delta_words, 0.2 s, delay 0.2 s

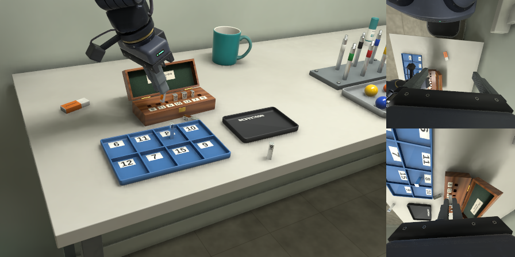R -50 337 706, 31 92 26, -66 1 75, 8. L -276 110 752, 0 100 0, -46 0 89, 110. Camera 416, 3 53 85, 100 -5 0

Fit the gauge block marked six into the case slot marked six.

R right 1 down 1 away 19 tipaway 7 cw 10 tipright 9 close 8 L left 1 away 1 tipaway 0
